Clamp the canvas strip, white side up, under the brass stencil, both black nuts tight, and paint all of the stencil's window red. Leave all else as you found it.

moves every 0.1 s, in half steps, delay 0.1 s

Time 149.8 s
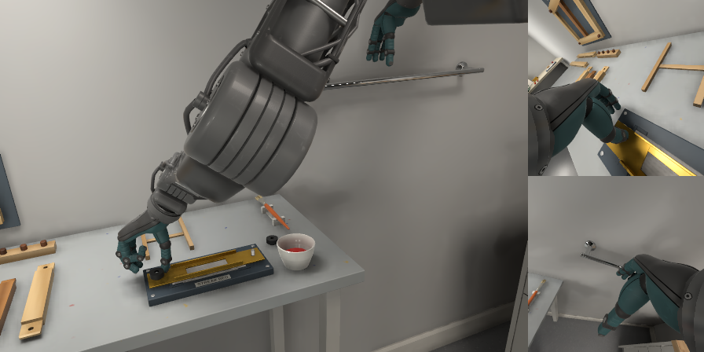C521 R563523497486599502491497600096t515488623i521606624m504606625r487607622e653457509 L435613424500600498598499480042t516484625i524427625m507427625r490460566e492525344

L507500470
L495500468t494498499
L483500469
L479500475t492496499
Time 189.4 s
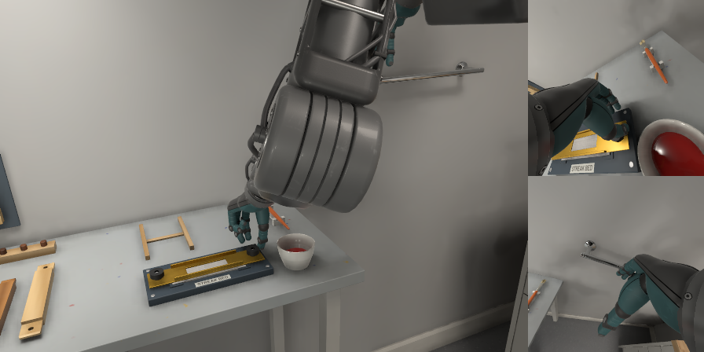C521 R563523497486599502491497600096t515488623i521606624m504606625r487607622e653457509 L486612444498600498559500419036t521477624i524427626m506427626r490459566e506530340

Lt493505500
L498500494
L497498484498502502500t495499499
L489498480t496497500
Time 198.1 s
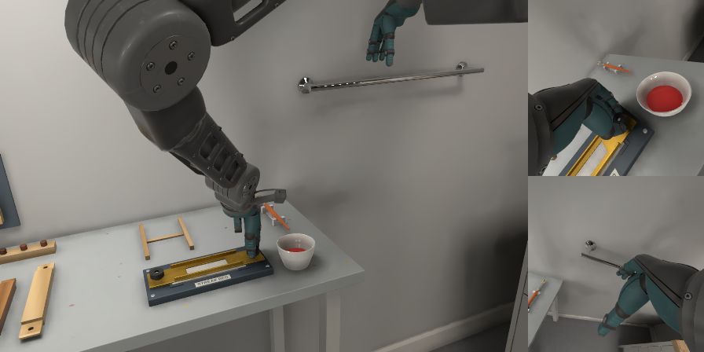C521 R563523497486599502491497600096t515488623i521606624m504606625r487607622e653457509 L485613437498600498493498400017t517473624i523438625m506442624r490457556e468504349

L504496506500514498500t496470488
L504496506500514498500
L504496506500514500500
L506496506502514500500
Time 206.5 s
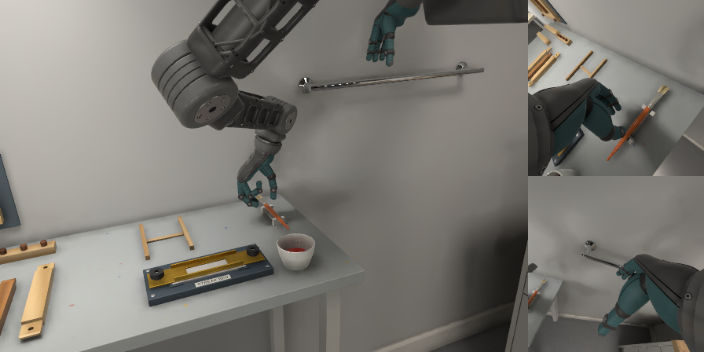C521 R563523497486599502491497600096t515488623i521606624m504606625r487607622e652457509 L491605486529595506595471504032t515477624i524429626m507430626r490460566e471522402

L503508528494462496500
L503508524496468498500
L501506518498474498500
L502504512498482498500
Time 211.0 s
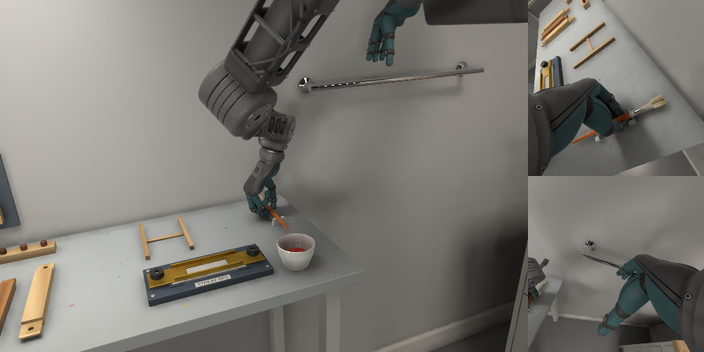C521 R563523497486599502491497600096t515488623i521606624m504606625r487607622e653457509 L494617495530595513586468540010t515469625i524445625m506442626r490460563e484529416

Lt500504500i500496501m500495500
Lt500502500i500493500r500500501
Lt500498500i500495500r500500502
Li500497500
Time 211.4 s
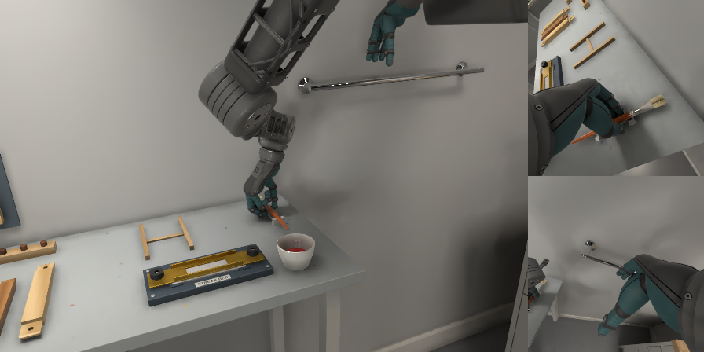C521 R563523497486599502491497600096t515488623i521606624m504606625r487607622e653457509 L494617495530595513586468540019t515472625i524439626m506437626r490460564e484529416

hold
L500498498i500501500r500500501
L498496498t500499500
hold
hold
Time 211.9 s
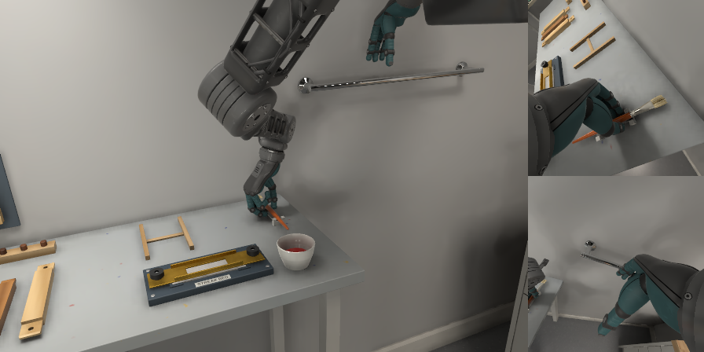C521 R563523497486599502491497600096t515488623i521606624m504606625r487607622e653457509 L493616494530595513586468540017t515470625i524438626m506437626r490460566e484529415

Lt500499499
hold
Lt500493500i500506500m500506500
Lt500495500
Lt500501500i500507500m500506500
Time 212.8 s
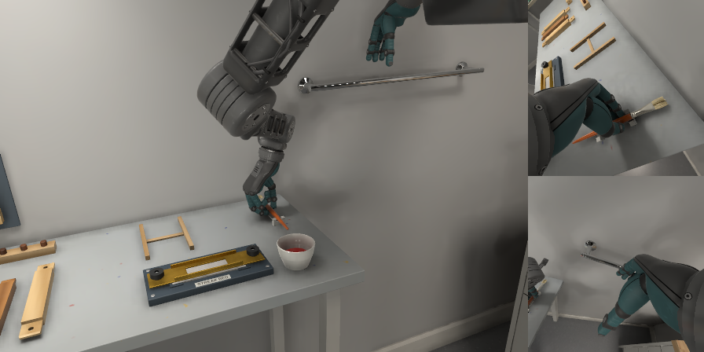C521 R563523497486599502491497600096t515488623i521606624m504606625r487607622e653457509 L493616494530595513586468540009t514470625i524446626m507444626r490460566e484529415

Lr500500497
hold
Li500502500
hold
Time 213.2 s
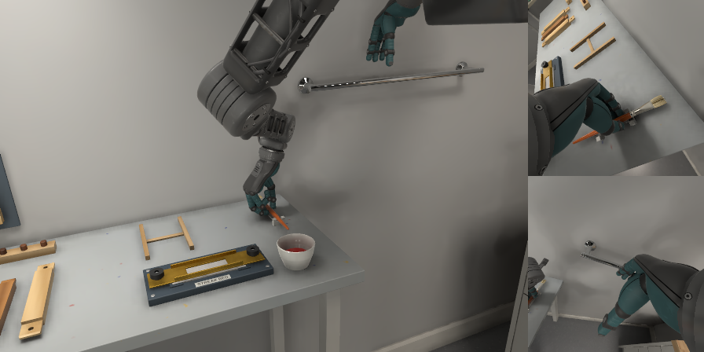C521 R563523497486599502491497600096t515488623i521606624m504606625r487607622e653457509 L493616495530595513586468540009t515467625i523444625m507442626r490460563e484529415

Lt500497499i500501500m500501500
Lt500499500i500500499m500501500
Lt500502500i500498500m500498500
Lt500504500i500496500m500496500
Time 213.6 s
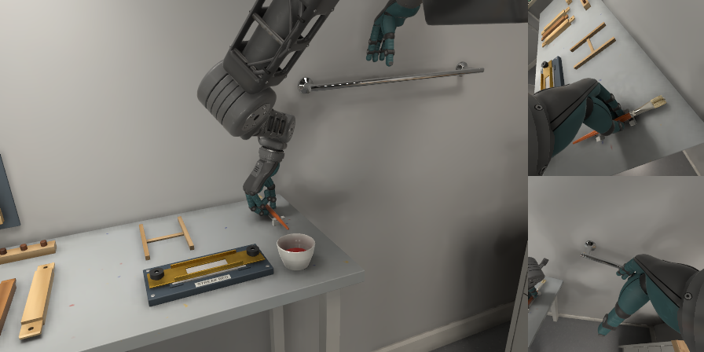C521 R563523497486599502491497600096t515488623i521606624m504606625r487607622e653457509 L493616494530595513586468540009t515468625i524444626m507442626r490460563e484529415

Lt500504500i500495500m500495500
hold
Lt500500499i500497500r500500501
Lt500498499r500500502
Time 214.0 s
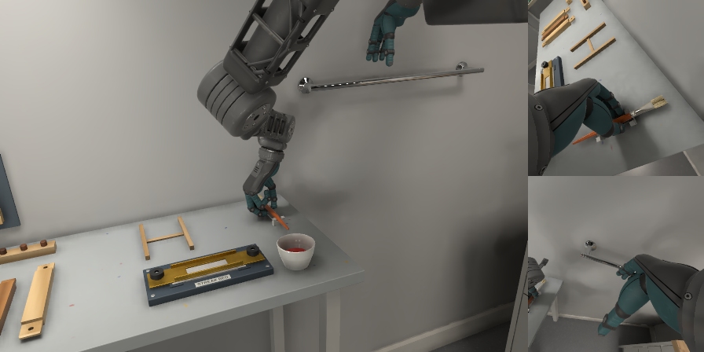C521 R563523497486599502491497600096t515488623i521606624m504606625r487607622e653457509 L493616494530595513586468540018t514472625i524440625m507438626r490460563e484529415

Lr500500503
L502502502t500498500
L502504502
hold
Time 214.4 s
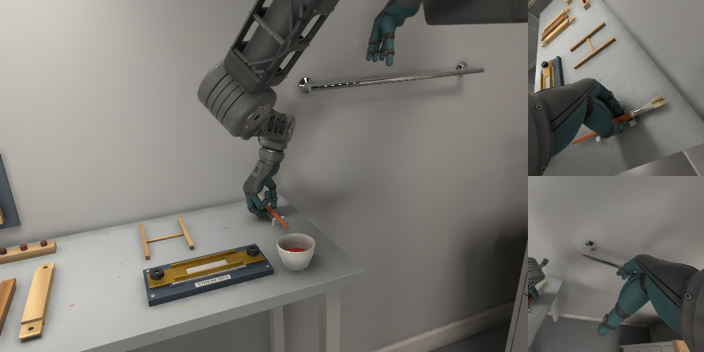C521 R563523497486599502491497600096t515488623i521606624m504606625r487607622e653457509 L494617495530595513586468540017t515470624i524438625m507437626r490460566e484529415

hold
hold
Lt500494500i500505500m499506499
hold
Lt500499500i500505500m500506500
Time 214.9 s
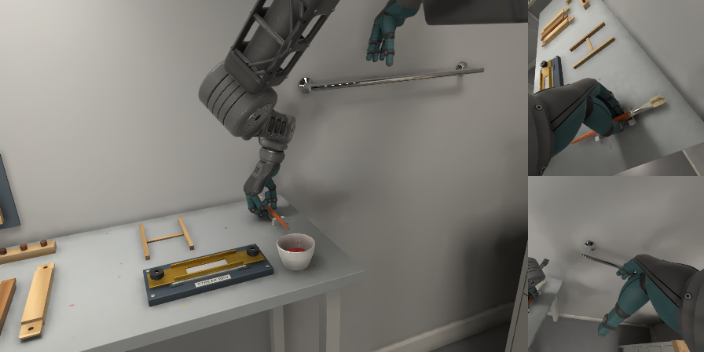C521 R563523497486599502491497600096t515488623i521606624m504606625r487607622e653457509 L494617495530595513586468540015t515468625i524439625m507438626r490460566e484529416

Li500505500m501500500
Li500505500
Li500506500m500499499
Lt501494498i499501499m499503499
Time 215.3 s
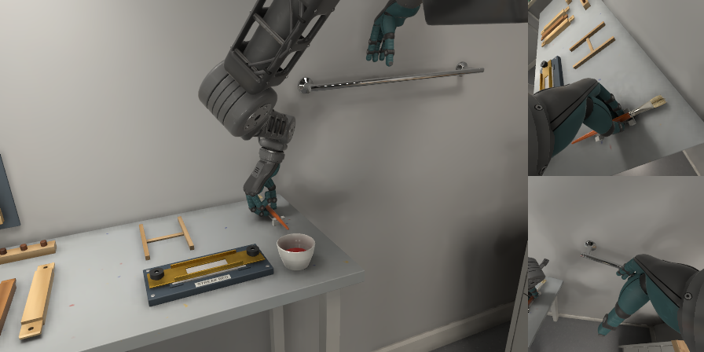C521 R563523497486599502491497600096t515488623i521606624m504606625r487607622e653457509 L494617495530595513586468540010t514469625i524445626m507442625r490460566e484529416

Lr500500498
Lt501494499
Li499502499r500500497
hold
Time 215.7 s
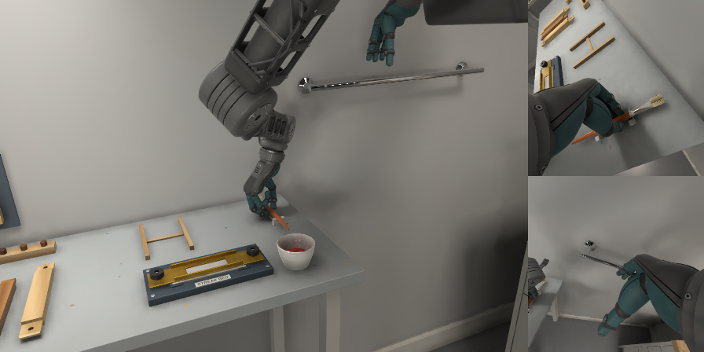C521 R563523497486599502491497600096t515488623i521606624m504606625r487607622e653457509 L494617495530595513586468540009t515468625i524444625m506443625r490460564e484529416

hold
Lt500496499i500502500
Lt500498500i500501500m500501500
Lt500501500i500499500m500499500
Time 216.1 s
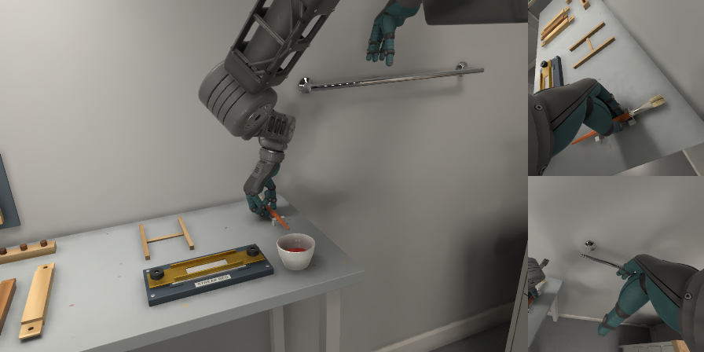C521 R563523497486599502491497600096t515488623i521606624m504606625r487607622e653457509 L494617495530595513586468540009t515468625i524444626m506443625r490460563e484529416

Lt500503500i500497500m500497500
Lt500504500i500496500m500496500
hold
Lt501500500i500496500m500498500r500500502
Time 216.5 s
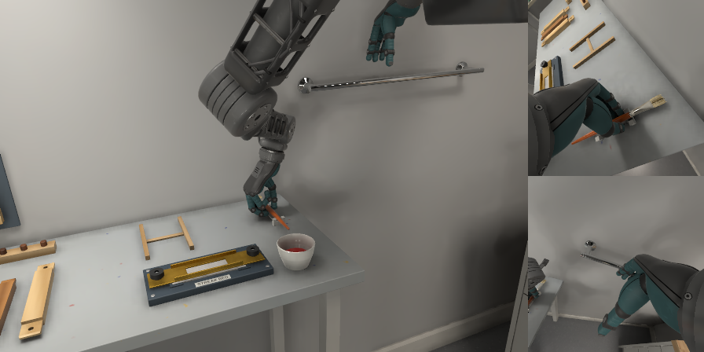C521 R563523497486599502491497600096t515488623i521606624m504606625r487607622e653457509 L493617495530595513586468540016t514471625i524441626m506439625r490460563e484529416

Lt501498500
Lt500497499m500499500r500500503
L500498500t500498499
L500496500
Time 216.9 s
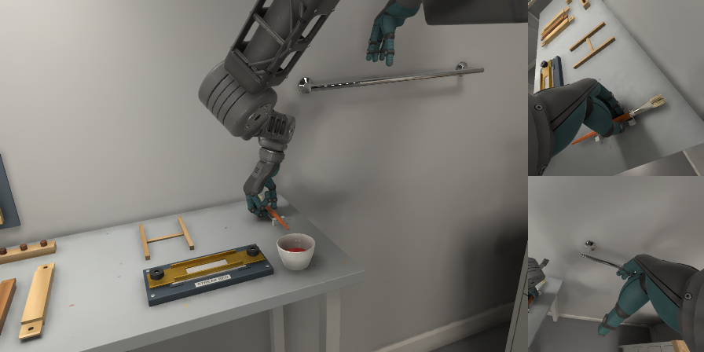C521 R563523497486599502491497600096t515488623i521606624m504606625r487607622e653457509 L494617495530595513586468540016t515470625i524438626m506438625r490460565e484529416

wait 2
L500500500
hold
Lt500497500i500505500m500504500
Lt500496500i500506500m500505500
Lt500496500i500506500m500505500
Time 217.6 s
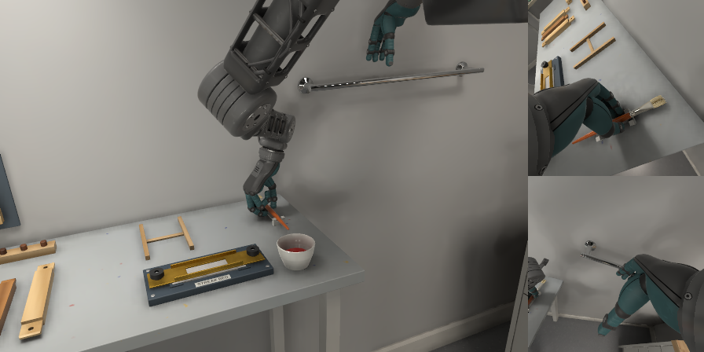C521 R563523497486599502491497600096t515488623i521606624m504606625r487607622e653457509 L493616495530595513586468540015t515469624i524439626m506438625r490460566e484529415

Lt500501500i500507500m500505500
Lt500499500m500501500
Lt500496499i500502499m500501499r500500499
Lt501494499r500500498
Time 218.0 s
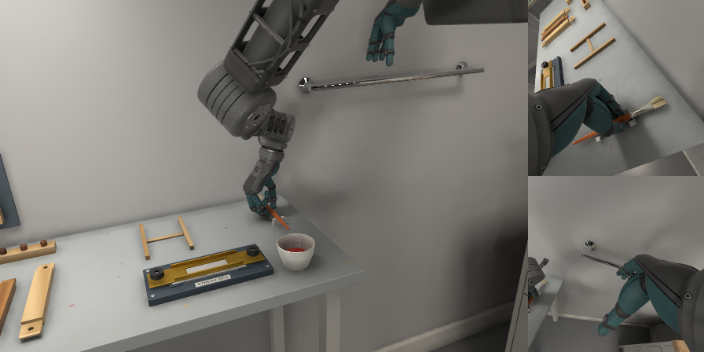C521 R563523497486599502491497600096t515488623i521606624m504606625r487607622e653457509 L493616495530595513586468540010t515469625i524445627m506443626r490460566e484529415

Lt501495499m500501499
Lr500499498
hold
hold
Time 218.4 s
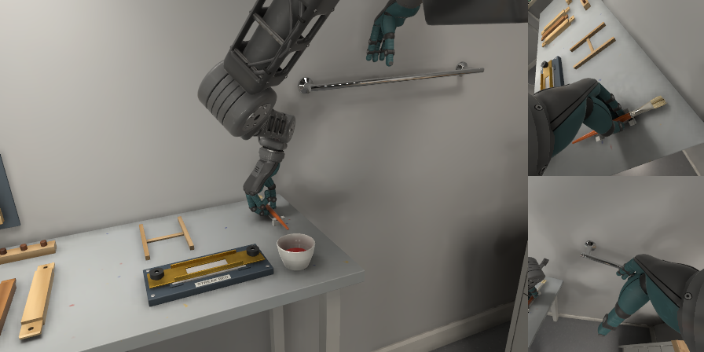C521 R563523497486599502491497600096t515488623i521606624m504606625r487607622e653457509 L493616495530595513586468540009t515468625i524445626m506442625r490460564e484529415

Lt501494498i499502499m500502499r500500499
Lt501490497i499504498m500504498r500500498
Lt501486495i498506497m500506497r500500497
hold
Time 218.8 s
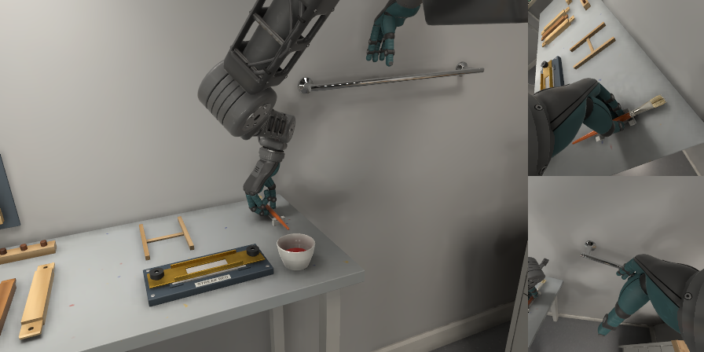C521 R563523497486599502491497600096t515488623i521606624m504606625r487607622e653457509 L494616495530595513586468540008t515467624i524445625m506443625r490459562e484529415

Lt501487496i498506498r500499497
hold
L498496498r500499497
L496478498
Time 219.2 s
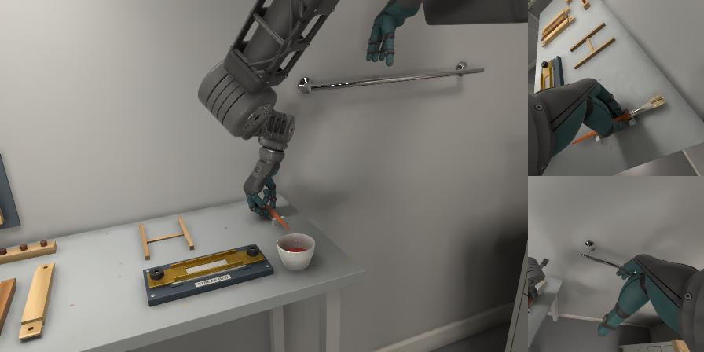C521 R563523497486599502491497600096t515488623i521606624m504606625r487607622e653457509 L494616495530595513586468540007t515466624i523445625m507443625r490458558e484529415

L496458494500498496500
L499444482503488486500
L501446466503476476500r500499499
L506458452501468466500
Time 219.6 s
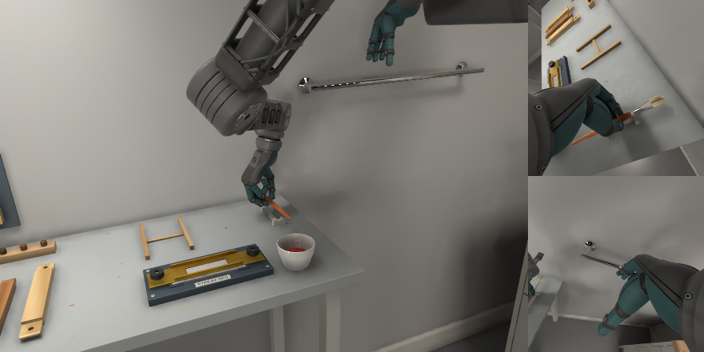C521 R563523497486599502491497599096t515488623i521606624m504606625r487607622e653457509 L493608492535593516581462544007t515466624i523445625m507443625r490458557e480528412

L512472446502464460500e471494433
L514480445504462458500e473492427
L514482445504462458500
L514480445504462458500
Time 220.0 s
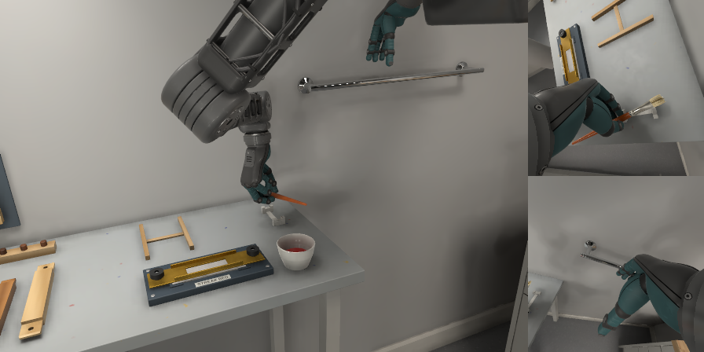C521 R563523497486599502491497599096t515488623i521606624m504606625r487607622e653457509 L497602482553580529554442561007t515466624i523445625m507443625r490457556e474526398

L516482445504462458500
L514482443504462458500
L516482443504462458500
L516482445504462458500
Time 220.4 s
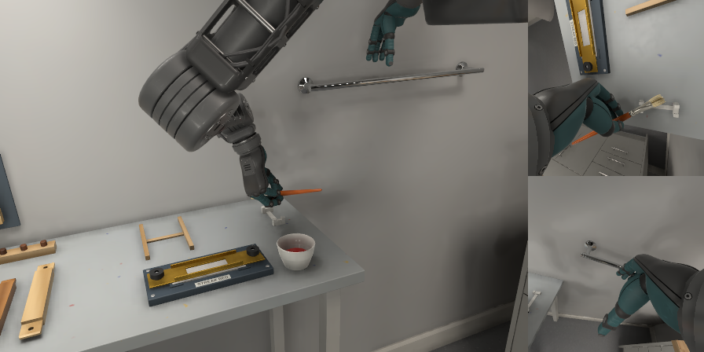C521 R563523497486599502491497600096t515488623i521606624m504606625r487607622e653457509 L500597471563562547517430570007t515466624i523445625m507443625r490457556e471524381

L518484445504462458500
L518484445504462458500
L518482443504462458500
L518482443504462458500
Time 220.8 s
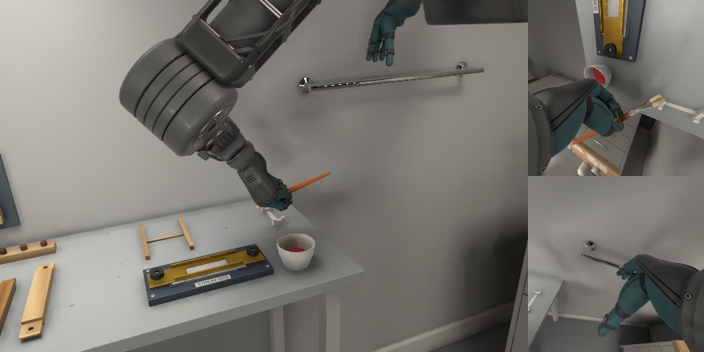C521 R563523497486599502491497600096t515488623i521606624m504606625r487607622e653457509 L504593460562542566476430567007t515466624i523445625m507443625r490457556e472520364

L520484443504464458500
L522484445504462458500
L522484445504462458500
L522484443504462458500
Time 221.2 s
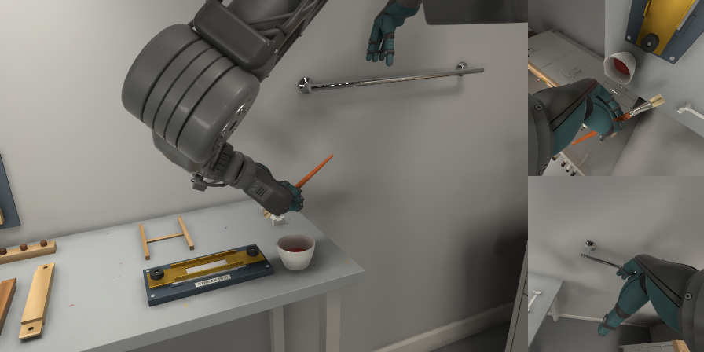C521 R563523497486599502491497600096t515488623i521606624m504606625r487607622e653457509 L508588449551523583440441554007t515466624i523445625m507443625r490457556e479517347

L520484445504462460500
L520484449504464462500
L518486455503468466500
L516488461503474470500
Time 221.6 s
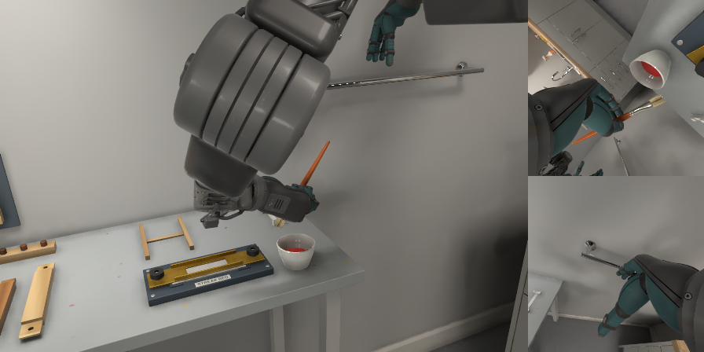C521 R563523497486599502491497600096t515488623i521606624m504606625r487607622e653457509 L512584439532510594414461533007t515466624i523445625m507443625r490457556e493516333

L515490469503478476500
L511492476503484482500
L509494482503488486500
L502496490
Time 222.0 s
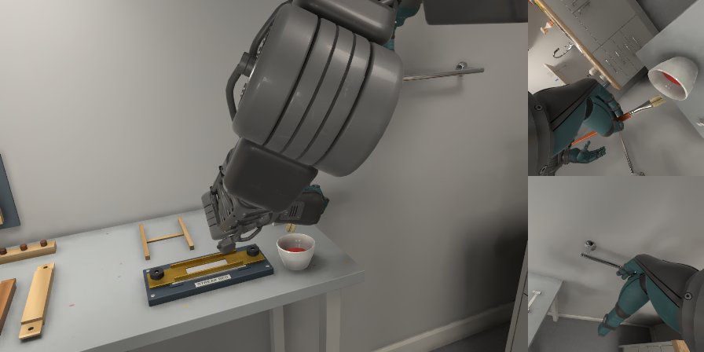C521 R563523497486599502491497600096t515488623i521606624m504606625r487607622e653457509 L514582433519504598405475519007t515466624i523445625m507443625r490457556e504515326

hold
hold
L500500500500500500500
L502502500
L510512504
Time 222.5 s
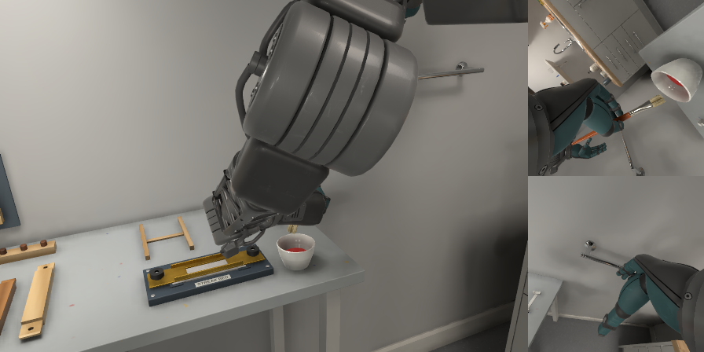C521 R563523497486599502491497600096t515488623i521606624m504606625r487607622e653457509 L514581432517503598404477517007t515466624i523445625m507443625r490457556e506514325

L516526507
L514542507
L506552502
L502552500
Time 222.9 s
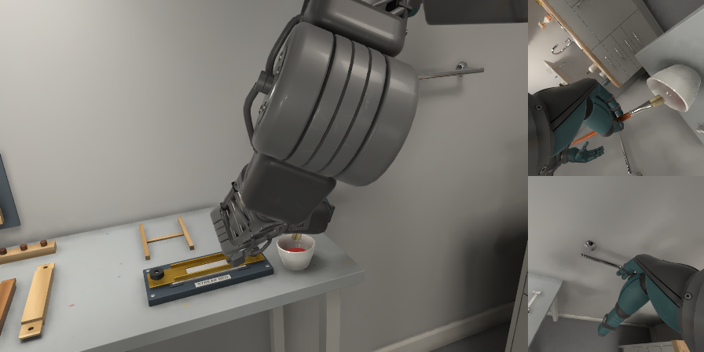C521 R563523497486599502491497600096t515488623i521606624m504606625r487607622e653457509 L517588433517503598404477517007t515466624i523445625m507443625r490457556e508517327

L500546498
L500536500
L498526500
L500514500
